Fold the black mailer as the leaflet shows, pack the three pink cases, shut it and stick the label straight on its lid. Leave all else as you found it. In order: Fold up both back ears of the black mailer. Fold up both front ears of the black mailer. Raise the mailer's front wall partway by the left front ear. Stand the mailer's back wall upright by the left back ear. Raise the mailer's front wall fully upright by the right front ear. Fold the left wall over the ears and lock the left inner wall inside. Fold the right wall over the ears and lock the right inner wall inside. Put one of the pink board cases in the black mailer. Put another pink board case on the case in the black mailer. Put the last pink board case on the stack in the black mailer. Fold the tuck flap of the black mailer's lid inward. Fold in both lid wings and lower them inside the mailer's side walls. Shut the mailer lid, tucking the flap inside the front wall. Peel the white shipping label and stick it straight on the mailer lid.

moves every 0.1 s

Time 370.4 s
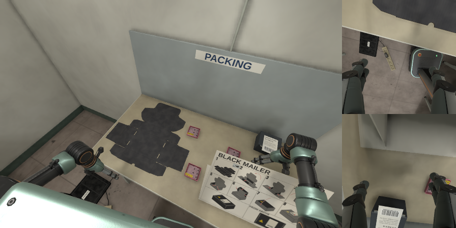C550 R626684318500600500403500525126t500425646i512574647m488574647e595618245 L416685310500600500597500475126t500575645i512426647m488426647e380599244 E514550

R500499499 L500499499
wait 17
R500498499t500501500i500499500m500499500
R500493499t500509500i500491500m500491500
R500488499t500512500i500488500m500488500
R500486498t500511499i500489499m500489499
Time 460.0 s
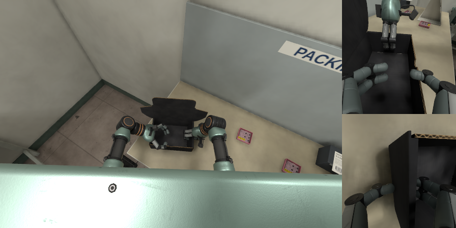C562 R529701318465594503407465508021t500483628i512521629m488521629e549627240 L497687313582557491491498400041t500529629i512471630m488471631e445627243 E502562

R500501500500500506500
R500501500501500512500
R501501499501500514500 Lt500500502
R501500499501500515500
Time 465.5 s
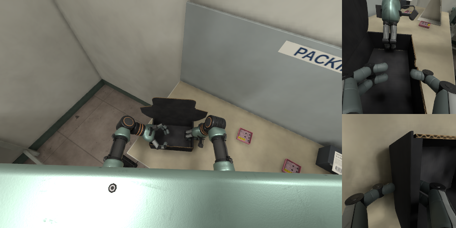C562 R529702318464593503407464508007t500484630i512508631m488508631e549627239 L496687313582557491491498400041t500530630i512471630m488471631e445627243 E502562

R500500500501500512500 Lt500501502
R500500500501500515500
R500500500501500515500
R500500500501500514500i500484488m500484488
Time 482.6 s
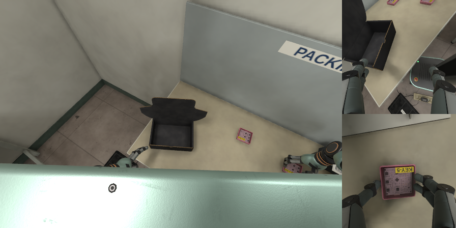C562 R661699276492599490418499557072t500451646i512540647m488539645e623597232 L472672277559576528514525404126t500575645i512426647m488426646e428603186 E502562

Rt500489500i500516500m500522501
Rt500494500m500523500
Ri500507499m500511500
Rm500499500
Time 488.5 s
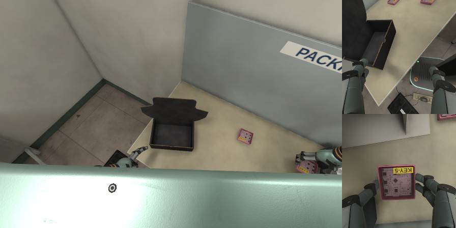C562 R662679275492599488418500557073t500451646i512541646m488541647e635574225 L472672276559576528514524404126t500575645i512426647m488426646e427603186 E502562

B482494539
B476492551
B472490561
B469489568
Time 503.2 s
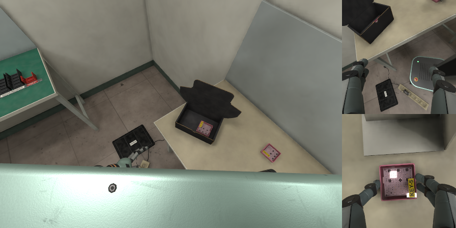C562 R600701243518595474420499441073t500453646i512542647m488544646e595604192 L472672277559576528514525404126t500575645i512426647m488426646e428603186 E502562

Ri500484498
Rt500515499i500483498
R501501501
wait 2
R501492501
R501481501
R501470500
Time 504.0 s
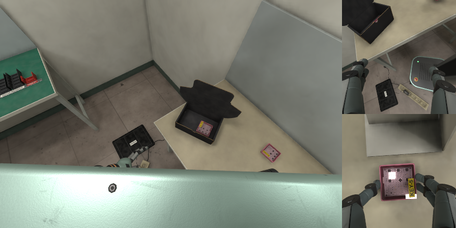C562 R600697244519595474420500441073t500453646i512542647m488543647e597601191 L472672277559576528514525404126t500575645i512426647m488426646e428603186 E502562

R500462500
R500459500
R499462500
R499477500
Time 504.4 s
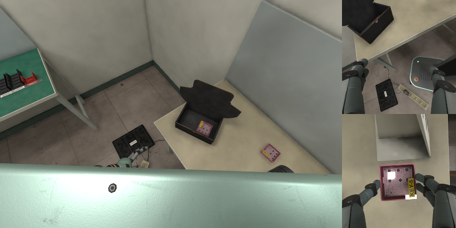C562 R600681244519595475420501441072t500453646i512542647m488543647e614588193 L472672277559576528514525404126t500575645i512426647m488426646e428603186 E502562

R499491501
hold
hold
R495497508500507500500
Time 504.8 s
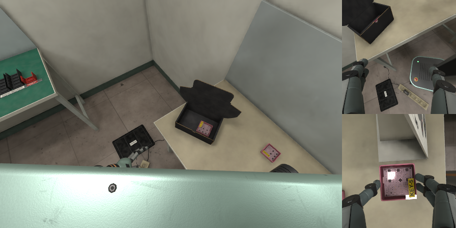C562 R600679244519595475420500441072t500453646i512542647m488543647e616586195 L472672277559576528514525404126t500575645i512426647m488426646e428603186 E502562

R491494518500515500500
R487492526500522500500
R485492530500525500500
R483492531500526500500
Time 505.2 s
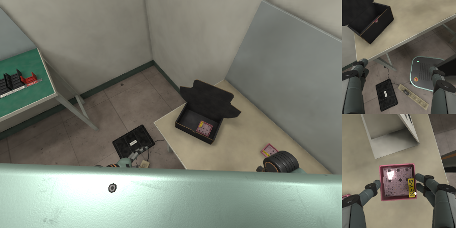C562 R595676254511595470406500467072t500453646i512542647m488543647e613595200 L472672277559576528514525404126t500575645i512426647m488426646e428603186 E502562

R483492531500526500500
R483492531500527500500
R483493531500527500500
R484494530500527500500
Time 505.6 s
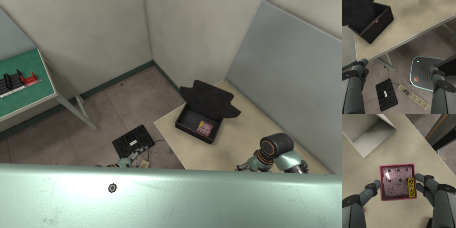C562 R587673267498595468400500507072t500453646i512542647m488543647e607606209 L472672277559576528514525404126t500575645i512426647m488426646e428603186 E502562

R485495530500526500500
R484496530500526500500
R483496529500526500500
R483496530500527500500
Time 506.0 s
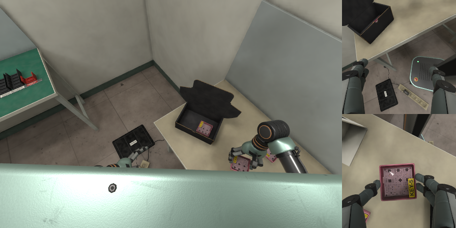C562 R580671280486595471411500546072t500453646i512542647m488543647e601614219 L472672277559576528514525404126t500575645i512426647m488426646e428603185 E502562

R484498529501527500500
R484499530501527500500
R484499530501527500500
R484500529500526500500
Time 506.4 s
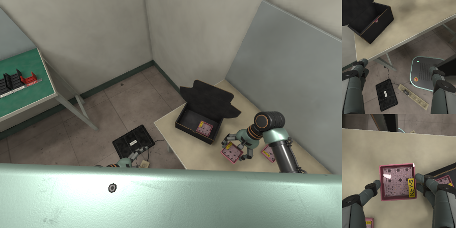C562 R573671294476595480436500577072t500453646i512542647m488543647e595619226 L472672277559576528514525404126t500575645i512426647m488426646e428603185 E502562

R483501529500527500500
R483502529500527500500
R484502528501526500500
R483503529501526500500
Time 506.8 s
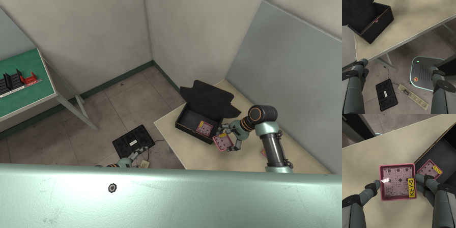C562 R566672307470595491472500596072t500453646i512542647m488543647e587623233 L472672276559576528514525404126t500575645i512426647m488426646e428603185 E502562

R483504529500527500500
R483504529500527500500
R483505529501526500500
R483506529501527500500
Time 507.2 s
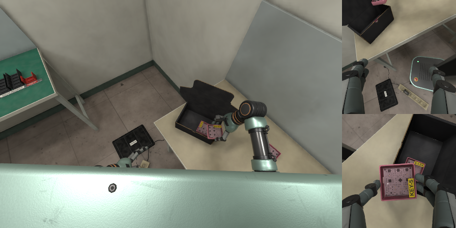C562 R558674320468595504512500599072t500453646i512542647m488543647e576626239 L472672276559576528514525404126t500575645i512426647m488426646e428603185 E502562

R484506528500526500500
R486505524500522500500
R489506520501518499500
R495515513501511499500
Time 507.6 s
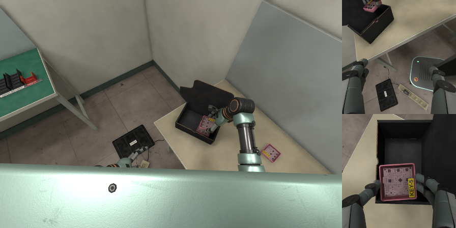C562 R553677331472595514545500589072t500453646i512542647m488543647e567627244 L472672276559576528514525404126t500575645i512426647m488426646e428603185 E502562

R500525507
R502530503
R502529501
R501525500
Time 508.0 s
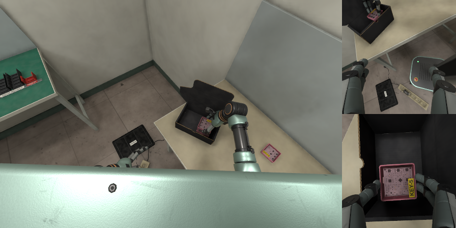C562 R553689334472595515548500588072t500453646i512542647m488543647e565627246 L472672276559576528514525404126t500575645i512426647m488426646e428603185 E502562

R500519500
R500514500
R500511499
R500506499
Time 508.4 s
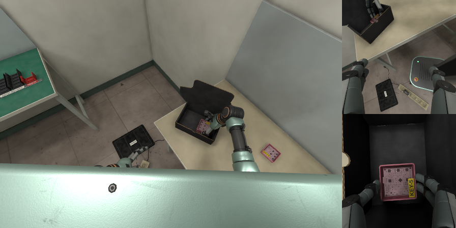C562 R553696334472595515548500588073t500453646i512542647m488543647e565627247 L472672276559576528514525404126t500575645i512426647m488426646e428603185 E502562

hold
hold
hold
R500500500500500500500
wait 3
R500499500500500500500
hold
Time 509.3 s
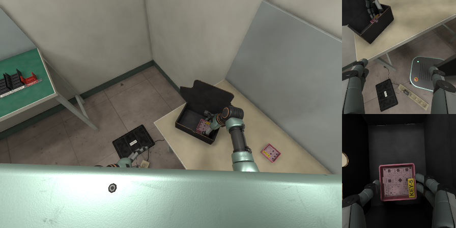C562 R553696335473595517548498588073t500452646i512541647m488542647e565627247 L472672277559576528514525404126t500575645i512426647m488426646e428603185 E502562

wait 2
Rt500515499i500485498m500492499
R500500499t500507500i500493500m500496500
Rt500499500i500501500m500501500
Rt500498500i500502500m500502500
Rt500497500i500503500m500503500
Rt500497500i500503500m500504500
Rt500492500i500511500m500510500
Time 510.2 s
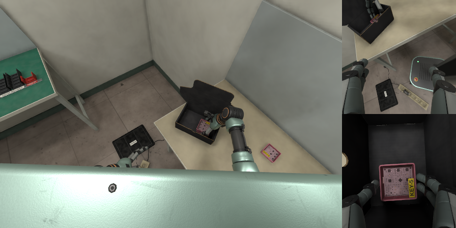C562 R553697334473595516548499588081t500448646i512545647m488547647e565627247 L472672276559576528514525404126t500575645i512426647m488426646e428603185 E502562

Rt500495500
hold
hold
hold
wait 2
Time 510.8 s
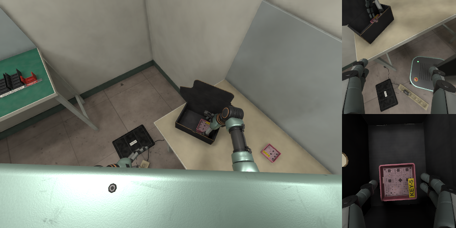C562 R553697334473595516548499588093t500444646i512554647m488554647e565627247 L472672276559576528514525404126t500575645i512426647m488426646e428603185 E502562

R500493499499500500500
R500484498
R500473497
R499463496
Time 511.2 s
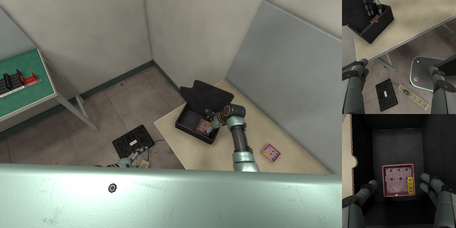C562 R553690334473595516548499588093t500444646i512554647m488554647e565627246 L472672276559576528514525404126t500575645i512426647m488426646e428603185 E502562

R495459490
R489462480499500501500
R489474481
R495488491
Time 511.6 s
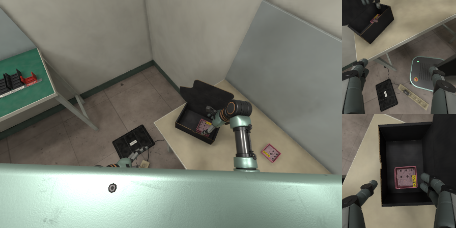C562 R549675328472595515548500588093t500444646i512554647m488554647e563627240 L472672277559576528514525404126t500575645i512426647m488426646e428603185 E502562

hold
R501500500
hold
R508500493500497499500t500498500i500502500m500502500
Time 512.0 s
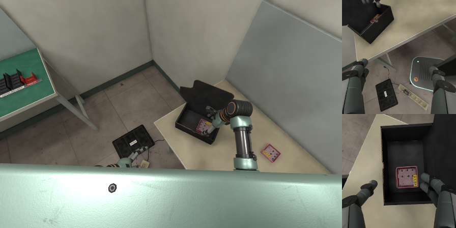C562 R549674327472595515548500588093t500444646i512554647m488554647e563627240 L472672276559576528514525404126t500575645i512426647m488426646e428603185 E502562

R519501484500493499500
R531502475500488498500
R540503470501485498500
R545503469501484498500
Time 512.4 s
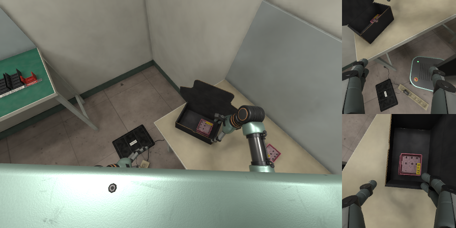C562 R562675318473596511533499595097t500442646i512556647m488556647e579625232 L472672276559576528514525404126t500575645i512426647m488426646e429603185 E502562

R546503470500483497500
R547503472500482497500
R548503474500482497500
R549503477500482497500
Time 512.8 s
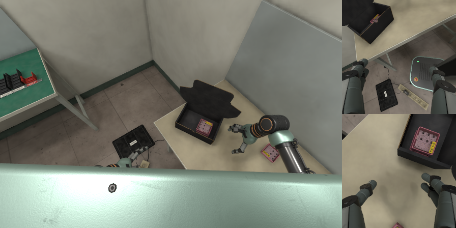C562 R582677305475597504506497600097t500442646i512556647m488556647e604613224 L472672277559576528514525404126t500575645i512426647m488426646e428603185 E502562

R550503480500481497500
R552504483500481497500
R552504486500481497500
R554503490501480496500
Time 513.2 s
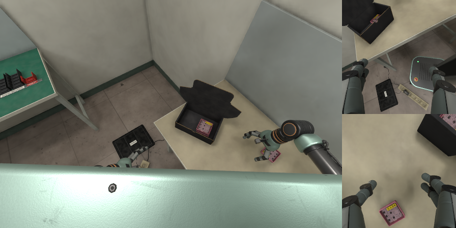C562 R605679297479598498477498597097t500442646i512556647m488556647e621598223 L472672277559576528514525404126t500575645i512426647m488426646e428603185 E502562

R553503494501480496500
R553503497500480496500
R554503500500479496500
R550503503500481497500
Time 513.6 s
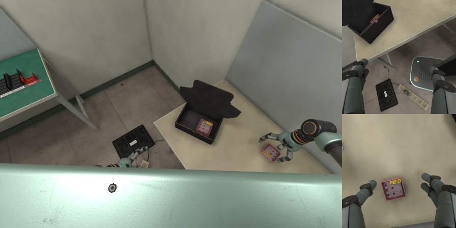C562 R629681296485599493449499586097t500442646i512556647m488556647e626592228 L472672277559576528514525404126t500575645i512426647m488426646e428603185 E502562

R541503504500484497500
R526501503500489498500
R509500501
R501499500
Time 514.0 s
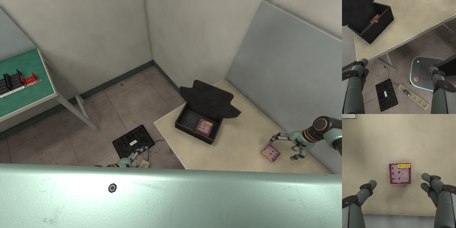C562 R641682297488599491436500577097t500442646i512556647m488556647e625594232 L471672276559576528514525404126t500575645i512426647m488426646e428603185 E502562

hold
hold
hold
R498516501501501499500
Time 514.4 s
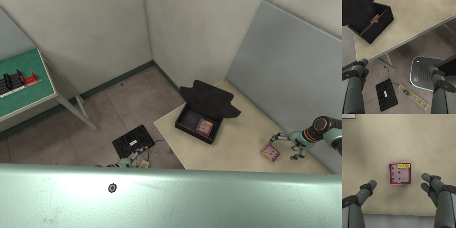C562 R642682297489599491436500577097t500442646i512556647m488556647e625594232 L472672277559576528514525404126t500575645i512426647m488426646e428603185 E502562

R496532501
R495535501500501500500
R497528501
R498525500
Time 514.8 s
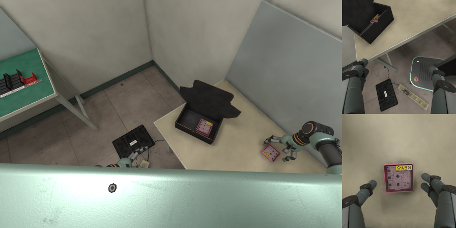C562 R640696297489599491437500578097t500442646i512556647m488556647e617604237 L472672277559576528514525404126t500575645i512426647m488426646e428603185 E502562

R499521500
R499512500
hold
Rm500501500
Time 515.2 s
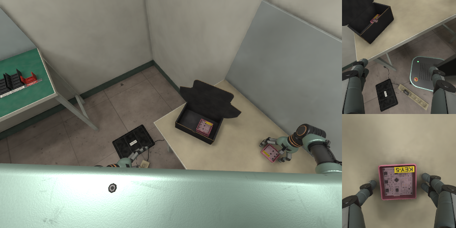C562 R640702298489599492437500578097t500442646i512556647m488556647e614607240 L472672277559576528514525404126t500575645i512426647m488426646e428603185 E502562

hold
Rt500506500i500496500m500496500
Rt500512500i500488500m500488500
Rm500488500
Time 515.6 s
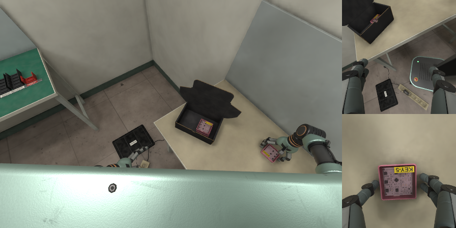C562 R640702298489599492437499578083t500450646i512549647m488552646e614607240 L472672277559576528514525404126t500575645i512426647m488426646e428603185 E502562

Rt500508500i500488500m500487500
Ri500489500m500487501
Rt500495500i500499500m500499501
Rt500501500i500496500m500498500
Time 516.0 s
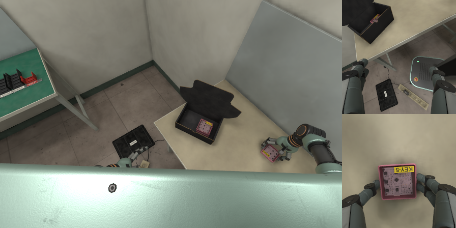C562 R640701298489599492437499578077t500450646i512544647m488545647e614607240 L472672277559576528514525404126t500575645i512426647m488426646e428603185 E502562

Rt500509500i500493500m500494500
Rt500512500i500490499m500490500
Rt500512499i500485498m500485499
Rt500513499i500484498m500485499
R500500498t500514499
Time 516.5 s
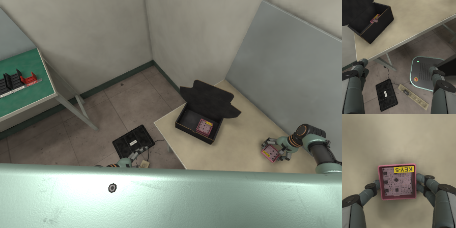C562 R640701298489599492437499578073t500452646i512542647m488543646e614607240 L472672277559576528514525404126t500575645i512426647m488426646e428603185 E502562

Rt500515499m500488499
R500498498
R500491499
R500481500
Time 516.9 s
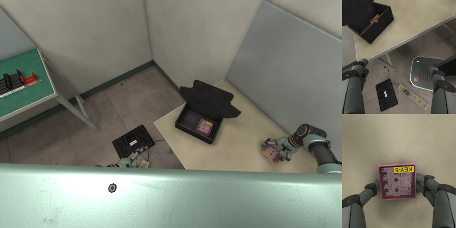C562 R640700297489599491437500578073t500452646i512542647m488542646e614606239 L472672277559576528514525404126t500575645i512426647m488426646e428603185 E502562

R500469500
R499462499
R499458499
R499460500
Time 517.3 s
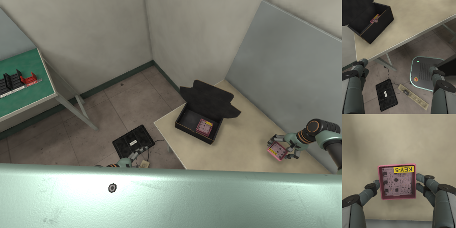C562 R641685297490599492437500578073t500452646i512542647m488542646e623597233 L472672277559576528514525404126t500575645i512426647m488426646e428603185 E502562

R498475500
hold
hold
hold
